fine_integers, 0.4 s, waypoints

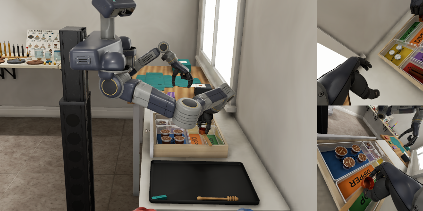R 471 3 886, 0 0 -100, -46 89 0, 21, tips 15 23 124, 15 72 125, 6 45 62, -10 43 56, -22 41 51. L 397 421 982, 0 0 -100, -97 26 0, 70, tips 15 -4 124, 24 -89 126, 6 -89 125, -10 -40 66, -21 -39 60. Base. Camera 211 -1525 1531, 3 94 -33, 100 -2 2
47119,341,88590,7409,-30514,13,2058,1541,2310,12396,1540,7214,12507,650,4522,6233,-1006,4288,5595,-2179,4127,5098,39740,42095,98193,-19128,24916,-13,7046,1504,-390,12448,2399,-8930,12574,633,-8942,12527,-964,-4032,6601,-2136,-3942,5952,0,0,0

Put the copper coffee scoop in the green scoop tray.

52117,10324,87531,6024,-30876,78,557,1657,3871,12003,1733,5511,12095,653,4440,6289,-1018,4316,5575,-2126,4086,5131,39735,42114,98215,-19130,24920,-17,7063,1512,-380,12438,2396,-8948,12573,617,-8985,12517,-965,-4036,6615,-2120,-3942,5955,-17,8,1
